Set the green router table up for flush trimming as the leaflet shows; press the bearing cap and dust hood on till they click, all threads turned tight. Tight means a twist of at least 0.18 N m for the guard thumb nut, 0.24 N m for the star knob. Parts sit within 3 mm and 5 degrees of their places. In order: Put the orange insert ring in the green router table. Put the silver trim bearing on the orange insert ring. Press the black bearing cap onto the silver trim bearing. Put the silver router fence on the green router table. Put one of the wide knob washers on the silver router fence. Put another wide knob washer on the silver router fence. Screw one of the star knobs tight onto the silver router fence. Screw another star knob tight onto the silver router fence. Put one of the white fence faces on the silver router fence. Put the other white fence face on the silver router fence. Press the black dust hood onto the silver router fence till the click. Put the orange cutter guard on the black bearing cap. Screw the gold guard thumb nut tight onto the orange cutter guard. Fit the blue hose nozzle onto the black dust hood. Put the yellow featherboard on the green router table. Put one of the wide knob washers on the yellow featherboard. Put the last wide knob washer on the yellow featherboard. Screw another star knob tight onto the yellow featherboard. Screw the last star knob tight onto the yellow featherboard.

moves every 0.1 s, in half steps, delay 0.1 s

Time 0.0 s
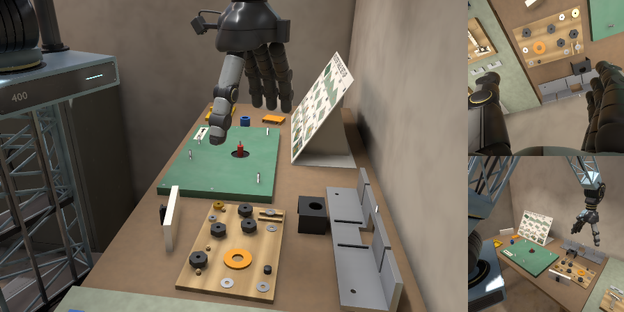C526 R507552398500600500552500585152t500408676i530590678m500590678r470590678e418417433

hold
B505500500
B518500500
B530500500
B532500500
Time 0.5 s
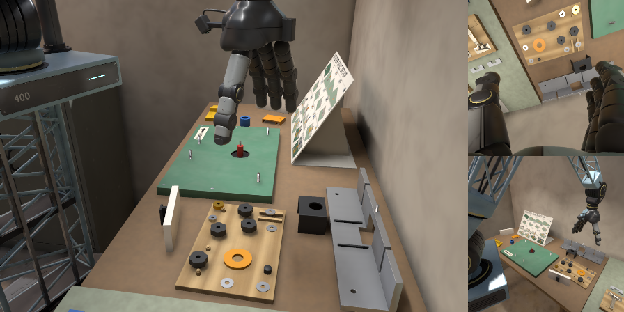C526 R510552396500600500552500585152t500408676i530590678m500590678r470590678e420417431

B523500500
hold
hold
hold
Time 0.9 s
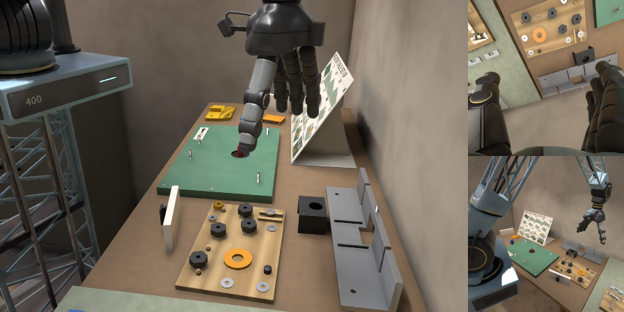C526 R518552392499600500552500585152t500408676i530590678m500590678r470590678e428417426

hold
hold
hold
hold
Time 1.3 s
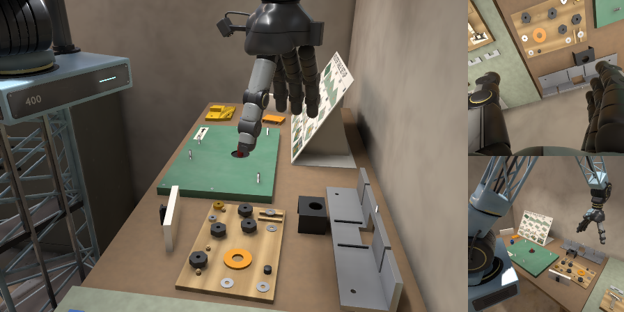C526 R518552392500600500552500585152t500408676i530590678m500590678r470590678e428417426

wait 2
Ri500502499r500502499
Ri500511495r500511495
Ri500517491r500517491
Ri500523487r500523487
Ri500521487r500521487
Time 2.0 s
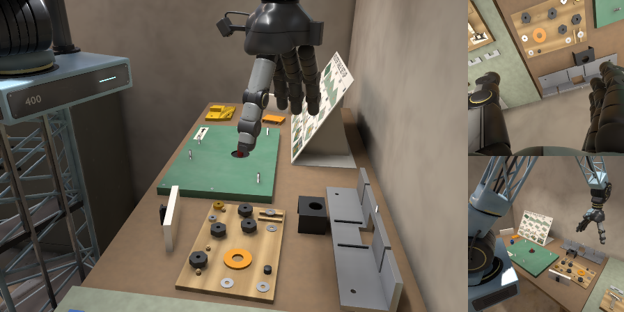C526 R518552392500600500552500585152t500408676i530599674m500590678r470599674e428417426

Ri500519487r500519487
hold
hold
Ri500502498r500502498
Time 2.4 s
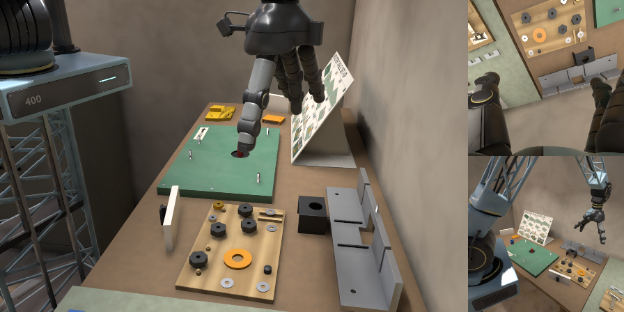C526 R517552392500600500552500585152t500407676i530623659m500590678r470623659e428417426

R496498499500502500500t500504500m500497500
R487494501500508500500t500507500m500493500
R474494501500516500500t500510500m500490500
R462496502500526500500t500510500m500490500
R452510502500530500500t500510499m500490499
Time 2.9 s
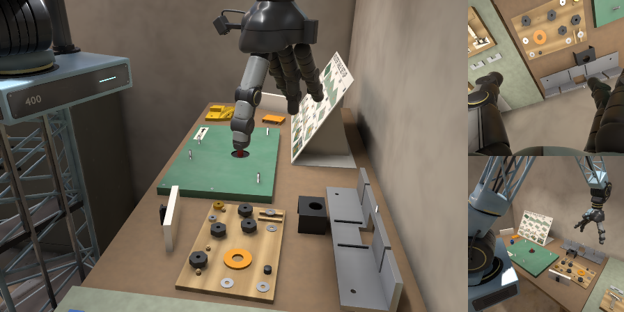C526 R515551392500600500557500582146t500414676i530622659m500583679r470622659e426416428

R450534501500532500500t500508499m500490499
R457562501500526500500t500507500m500489500
R472586502500518500500t500506500m500489500
R483598500500512500500t500507500m500489500
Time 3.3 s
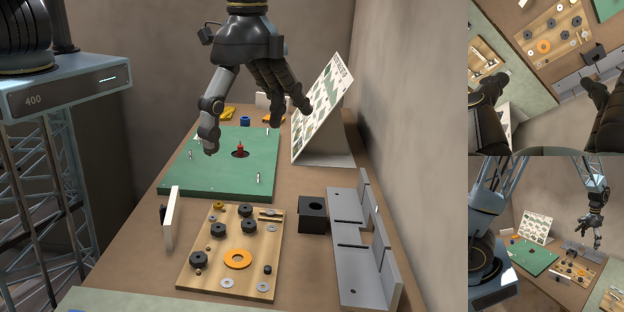C526 R505558392500600500573500568122t500424676i530622659m500570678r470622659e424414429

R490602500t500507500m500489500
R494602501500504500500t500508500m500489500
R496602502t500508499m500488500
R500602500t500509500m500488498
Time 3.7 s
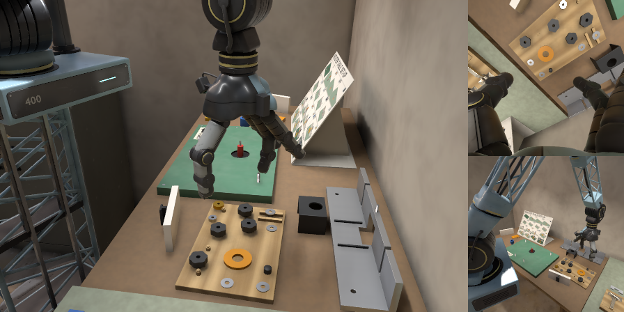C526 R502580392499600500578500563102t500432676i530622659m500557678r470622659e434422423

R500600500t500509500m500488493
R500600500t500509500m500491492
R500598500t500509500
R500584500t500509500m500498495
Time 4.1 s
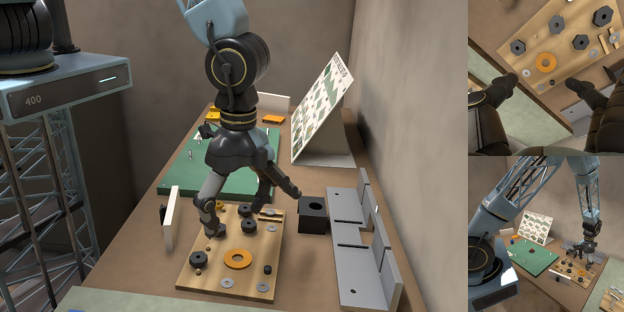C526 R502601392499600500578500563077t500441676i530622659m500542672r470622659e446434416

R500564500t500509497
R500538500t500511492
R499520502t500509495i500502498m500496499r500502498
Rt500512501i500499500m500484496r500499500
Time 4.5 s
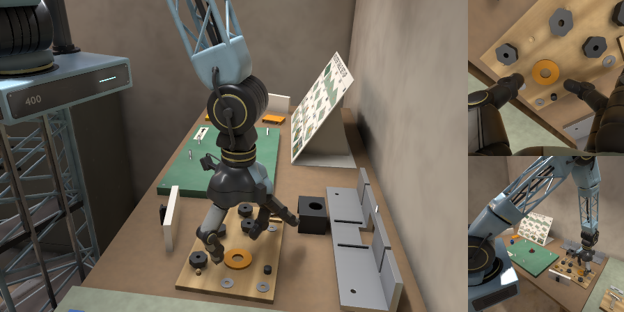C526 R502616392499600500578500563064t500452674i530622659m500539667r470622659e454443412

Rt500501498i500502498m500501500r500502498
Rt500503496m500501500
R498500499t500507495i500503498m500494498r500503498
Rt500498495i500505496m500505501r500505496
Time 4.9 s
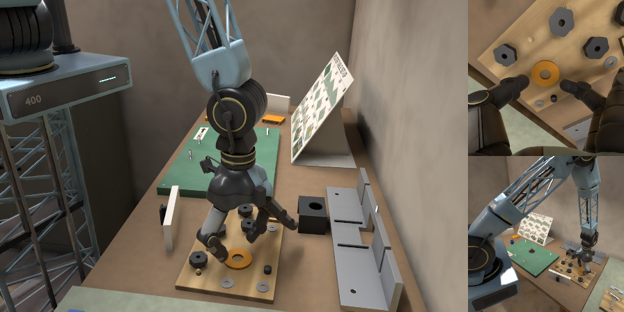C526 R502617393500600500578500563052t500460670i530620661m500535667r470620661e454443412

hold
R500502500
R500510500i500502498r500502498
R500520500t500499500m500501500
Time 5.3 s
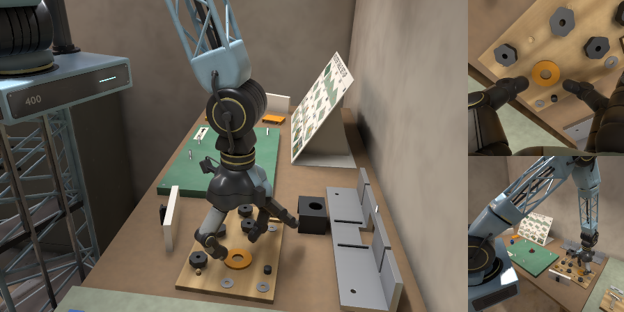C526 R502617392500600500578500563056t500459665i530623659m500538667r470623659e454444412

R500528500
R501528498i500503497r500503497
R500520500
R500512500
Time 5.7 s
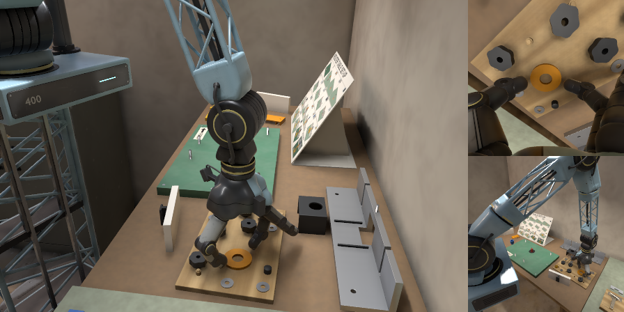C526 R502622392500600500578500563058t500458665i530623659m500539667r470623659e457447411

hold
R500504500
hold
hold
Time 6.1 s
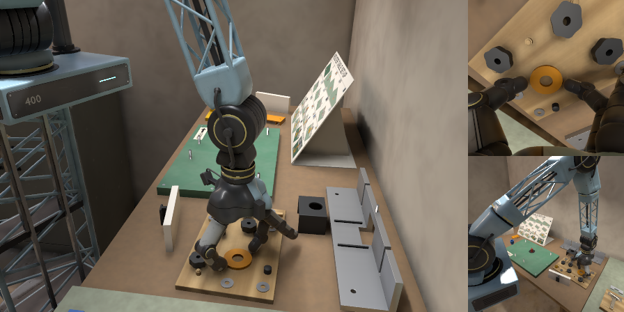C526 R502623392499600500578501563058t500459665i530623659m500539667r470623659e458448411

R500506500t500504495i500502498m500496495r500502498
R500508500t500505493m500495493
R502510501m500495494
R500508500m500496497
R500504500m500496499
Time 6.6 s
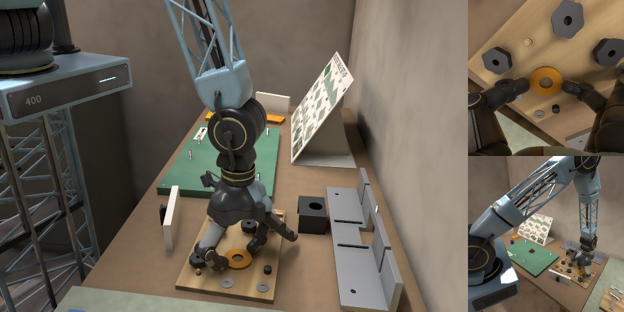C526 R502625392499600500578501563048t500463659i530622660m500534661r470622660e459449410

Rt500501500m500501500
Rt500498505m500498499
Rt500501505i500500499m500495498r500500499
R500496500i500497503r500497503
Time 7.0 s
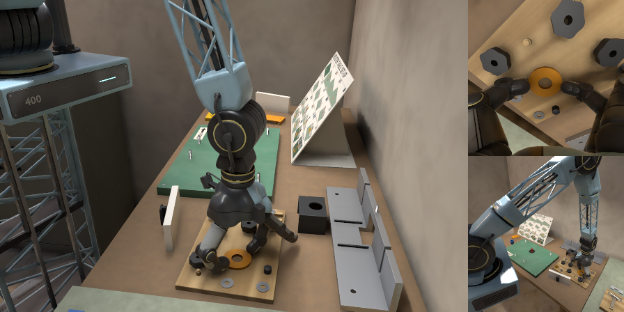C526 R502625392500600500578500563047t500463658i530622660m500533660r470622660e459450410

R500492500t500503500i500496504m500494499r500496504
R500488500t500503498i500497502r500497502
R500478500t500504496i500497502r500497502
R499462502i500497502m500495499r500497502
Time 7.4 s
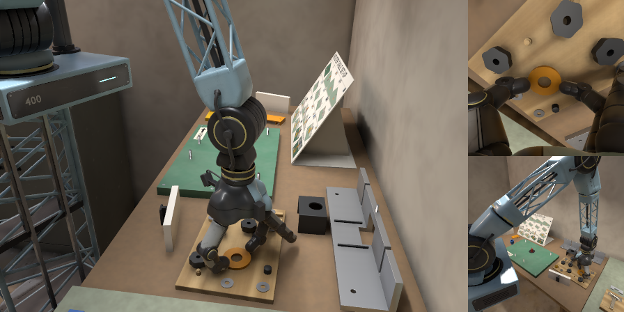C526 R502624392500600500578500563045t500463661i530617664m500531660r470616664e458449410

R500448507500498500500t500505497i500499501m500494498r500499501
R501432530500492500500i500499500m500493498r500499500
R502424556500488500500i500499500r500499500
R504436584500482500500
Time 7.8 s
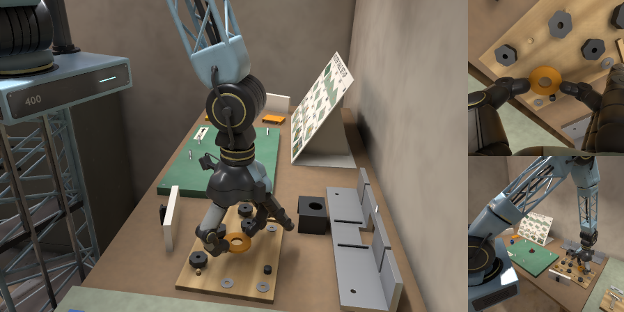C526 R502613395500600500576500565045t500463660i530610669m500532661r470610669e453441414

R504456601500478500500t500504498i500501499m500492497r500501499
R505474610500474500500t500505498m500493498
R505484610502474501500t500502500i500521484m500501502r500521484
R502494573502484501500t500505500m500499502
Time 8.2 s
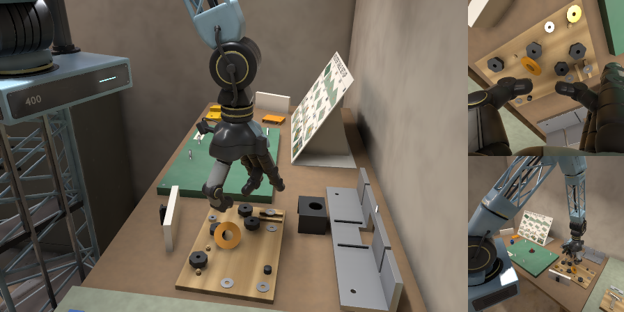C526 R503603415501600499565500576032t500468657i530603673m500523658r470603673e449431427

Rt500504501m500497502
Rt500505500
R500500500500500500500t500505500m500495500
Rt500505500m500495500
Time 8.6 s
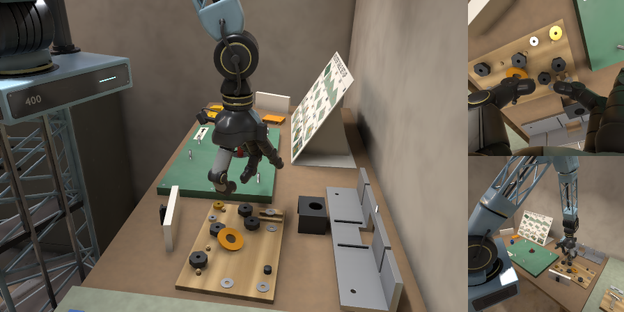C526 R503602424500600500560500580025t500472658i530621660m500521660r470621660e450429431

Rt500504500m500495500
Rt500504500m500495500
Rt500504500m500495500
Rt500505499m500495500
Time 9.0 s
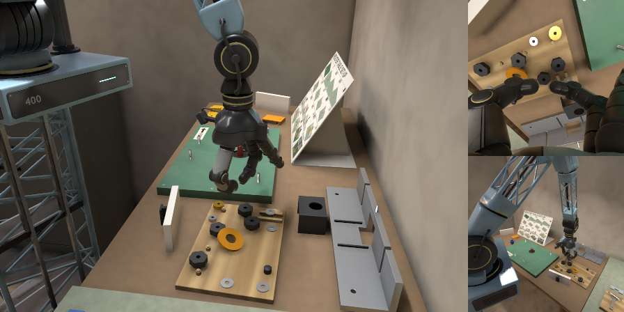C526 R503602424501600500559500580015t500477658i530622660m500515660r470621660e450429432

Rt500505499m500495500
Rt500505499m500495500
Rt500504500m500496500
Rt500504500m500497500
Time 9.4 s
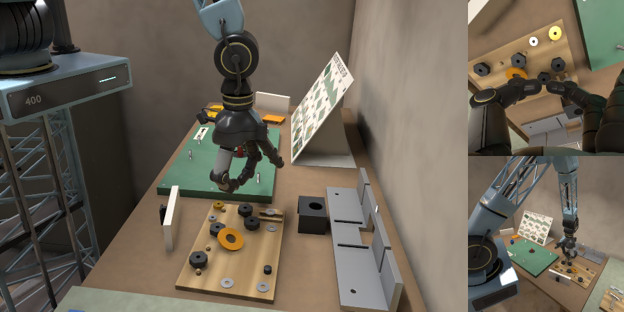C526 R503602424501600500559500580004t500482658i530622660m500509660r470622660e450429432

R500496497500502500500t500499500i500504496m500507500r500504496
R497488493500506500500t500496500m500511500
R495482486500516500500t500492500m500514500
R493488473500536500500t500489500i500504496m500513500r500503497
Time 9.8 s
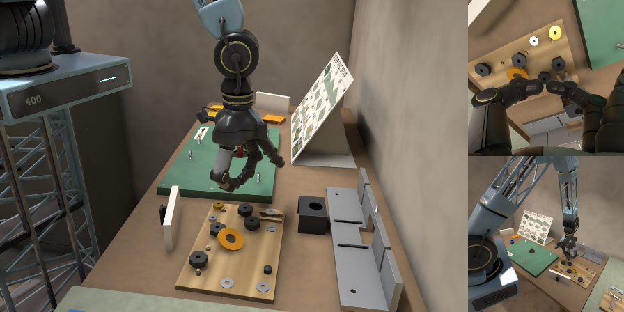C526 R503601424501600500561500579006t500483658i530622660m500512660r470622660e449428432

R491496461500552500500t500488500i500503497m500512500
R491500454502560501500t500487500m500512500
R488502452500562500500t500488502m500512502
R487510449500564500500t500487508m500512508r500503497
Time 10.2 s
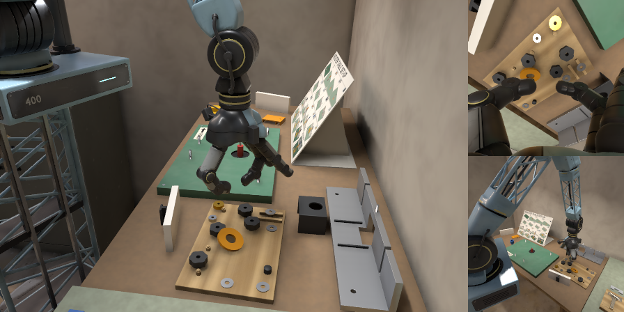C526 R501599416500600500584500555033t500471658i530621660m500527660r470621660e448428431

R489524453500562500500t500491507i500503497
R490546459500554500500
R491562469500540500500t500498502m500501501r500503497
R496558482500522500500i500503497
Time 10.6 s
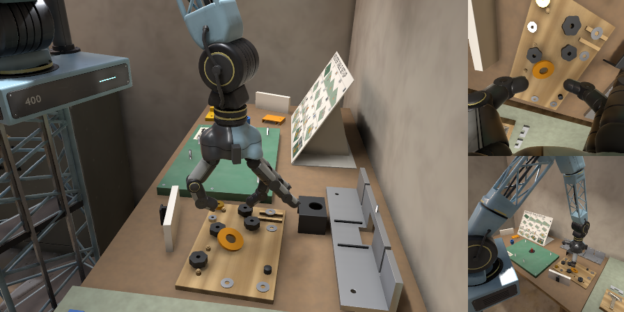C526 R499604406500600500599500513057t500459664i530620661m500539668r470620661e452432429

R499544492500508500500r500503497
R498524499498502499500i500503497r500503497
R499510502i500503497r500506494
Ri500503497
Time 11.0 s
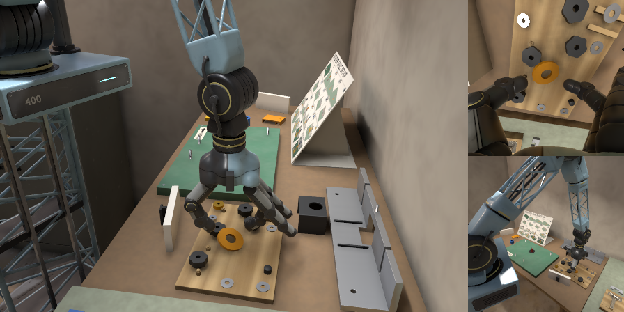C526 R498614404500600500600500502058t500458666i530619662m500539668r470618663e458438426

R500500500500500500500i500506494
hold
hold
R499514502
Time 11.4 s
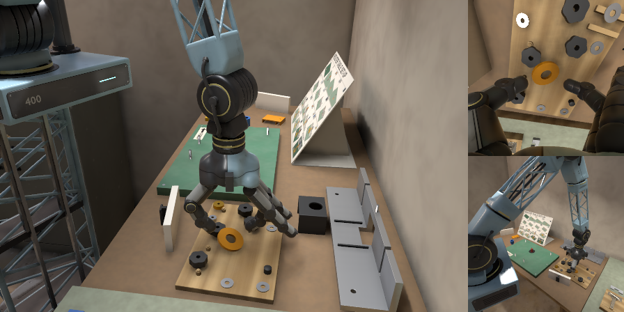C526 R499615404500600500600500502057t500459665i530618663m500539668r470619662e458439426

R497528500
R497534500
R500530500
R506520499
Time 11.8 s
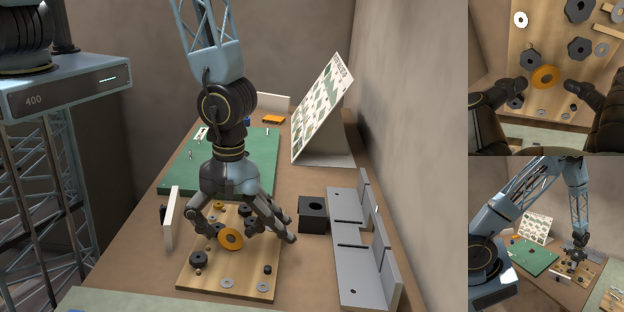C526 R498619404500600500600500502057t500459665i530619662m500539668r470619662e460442424

R512510497
R516504494
R518502496
R516504494
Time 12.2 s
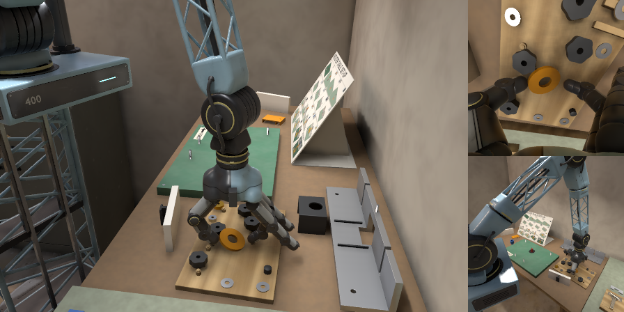C526 R500622403500600500600500502057t500459665i530619662m500539668r470619662e463445423

R516504494
R516504494
R515504496
R510502497
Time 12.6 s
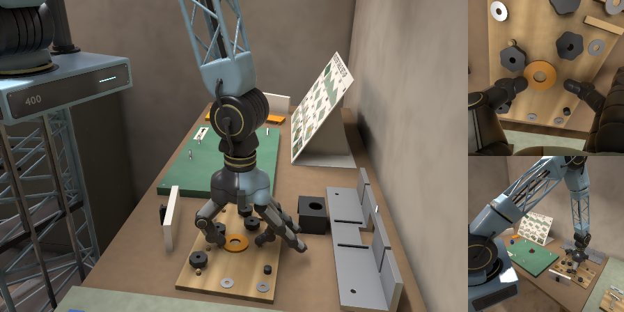C526 R504623402500600500600500502057t500459665i530619662m500539668r470619662e464447423

hold
hold
hold
R495500504500498500500
R490500507501496498500t500500501
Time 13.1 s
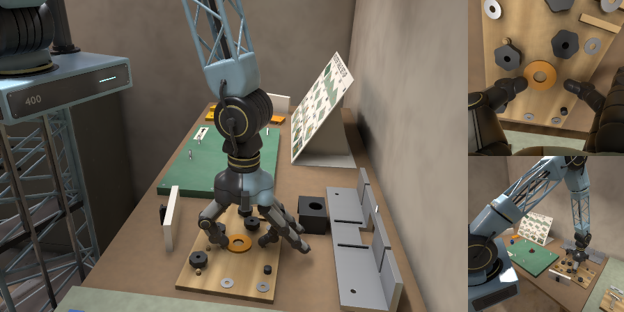C526 R505623402500600500600500502058t500458665i530619662m500539668r470619662e465447423

R489502509501494498500
R490504507r500503497
R494506505500498500500t500499500
Rr500503497
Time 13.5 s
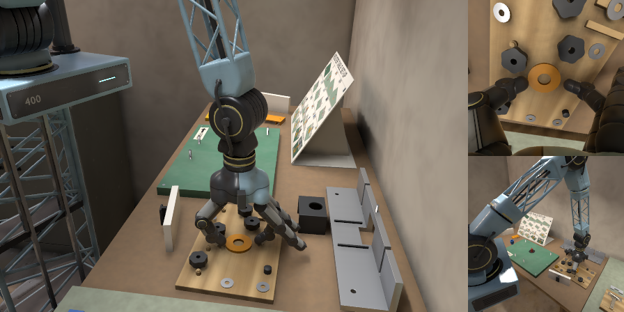C526 R503623403500600500600500505056t500460665i530619662m500539668r470619662e464446423

R498506503r500503497
R499506502t500497501
Rr500505496
Rt500496502
Rt500499499m500498497r500509492
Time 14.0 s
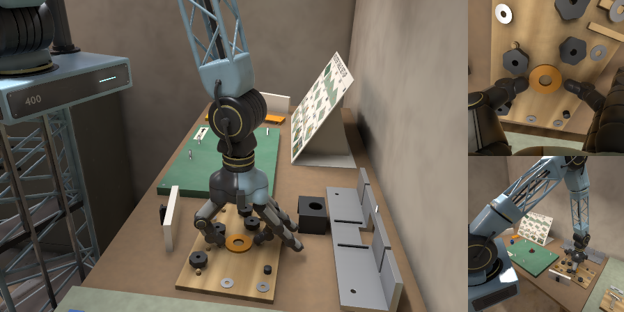C526 R503623404500600500600500505056t500460664i530619662m500539667r470616664e464446423

R499508502t500504494m500495493
R499510502r500504496
R499510502m500496496
R500508500m500496499
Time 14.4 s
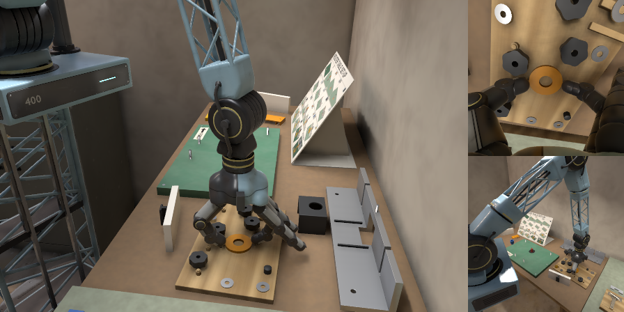C526 R503625404500600500600500505049t500463660i530619662m500535662r470621660e464447423

Rm500501500
Rt500498505i500505495m500498500r500503497
Rt500500505i500502498m500496499r500501499
Ri500499500r500498502
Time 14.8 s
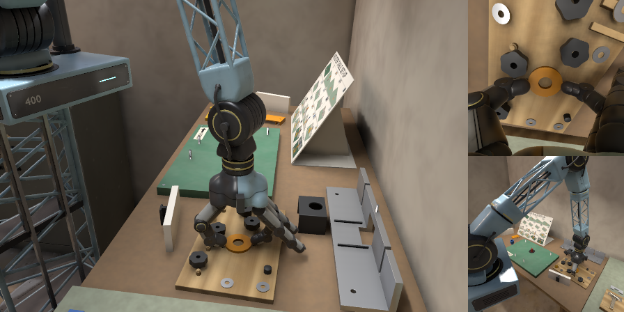C526 R503625404500600500600500505048t500463658i530619662m500534660r470620661e465448422

R500500500t500503499i500498501m500494498r500497502
R500498500t500503498i500499501r500497502
R500490500t500503497m500495499
R500482500i500502498r500495504
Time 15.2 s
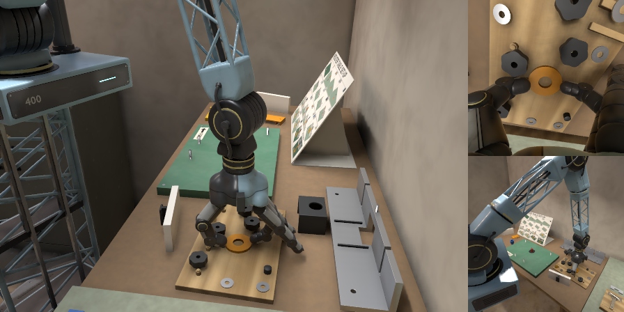C526 R503625404500600500600500505046t500463660i530612667m500532660r470616664e464447423

R500484500t500504498i500500499m500494499r500493505
Rt500505498i500497502m500493498r500492505
Ri500492505r500495503
R500500500i500492505r500494503
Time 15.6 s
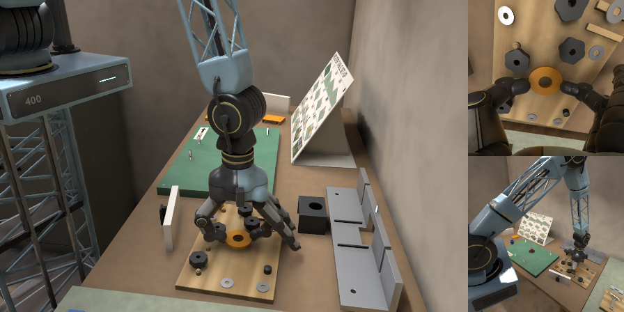C526 R503622404500600500600500505046t500463659i530613666m500532661r470609669e463445423

Ri500492505r500493504
R500494500i500492504r500493504
R500488500i500493504r500493504
R500482500
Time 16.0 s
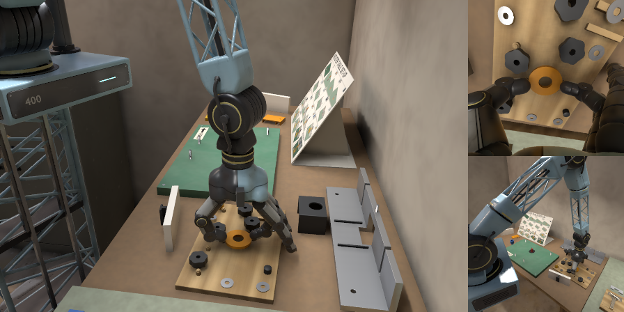C526 R503622404500600500600500505046t500463659i530604672m500532661r470602673e463445423

R500478500i500495502
R499466504500498500500
R499456514500496500500
R501448543500490500500i500498501r500499500
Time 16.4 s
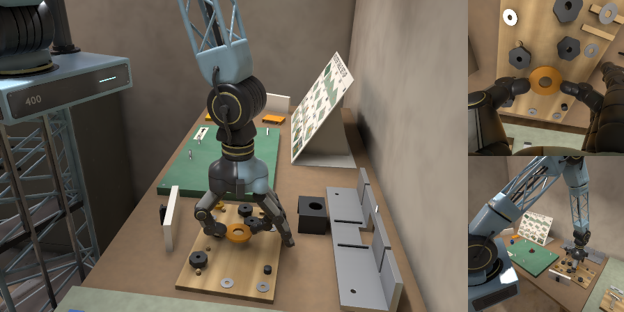C526 R503617404500600500600499506046t500463659i530596676m500532661r470598675e460441425

R502450573502484501500
R504460594500478503500
R504476604499476502500r500498501
R505488610500476500500
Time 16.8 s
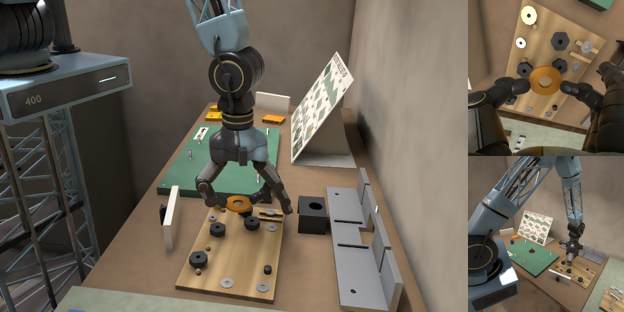C526 R503607418500600500599500517046t500463659i530595676m500532661r470597676e456433434

R505494610502474501500
R505496610502474501500
R507498611500474500500
R504500611500474500500
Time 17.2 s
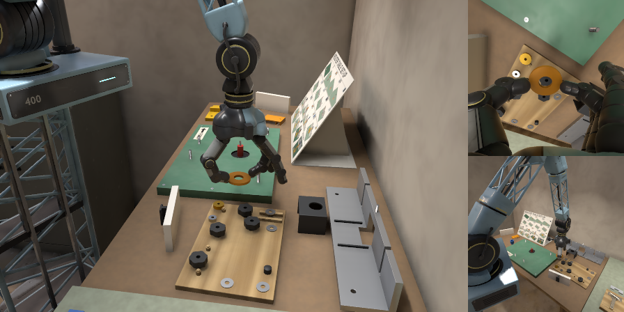C526 R504605441500600500594500535046t500463659i530594677m500532661r470595677e457430448

R503500608502474501500
R506500608502476501500
R505500610500476500500
R504500611500474500500e506502573
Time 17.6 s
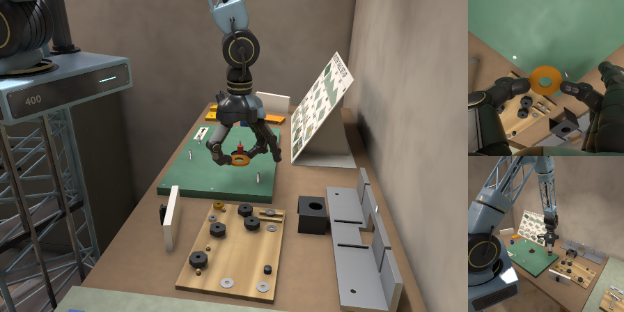C526 R504605464500600500586500552046t500463659i530594677m500532661r470595677e459429461

R505500610500474500500
R505502610503474500500
R505504610503474500500
R505508607500476500500
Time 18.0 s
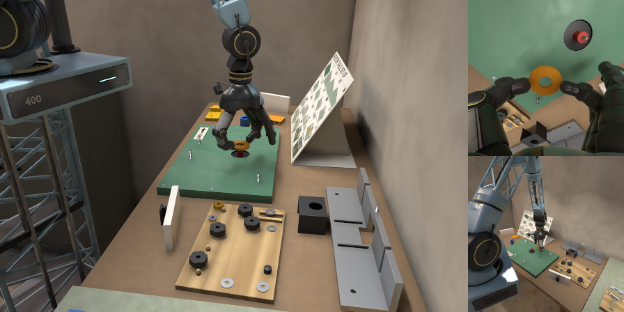C526 R505605488500600500574500567046t500463659i530594677m500532661r470595677e459430476

R505516600500478500500
R502532563500486500500
R499544522
R502532501
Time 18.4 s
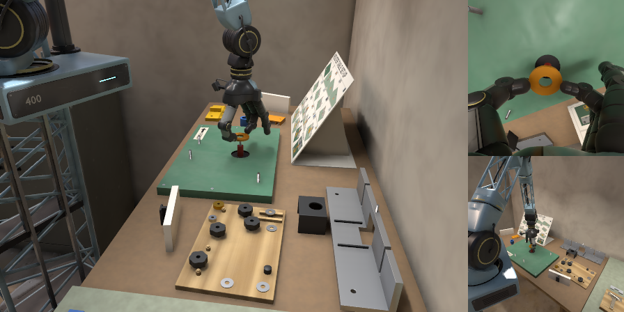C526 R505609507499600500563501578046t500463659i530594677m500532661r470595677e462434488

R501512498501500498500
hold
hold
hold
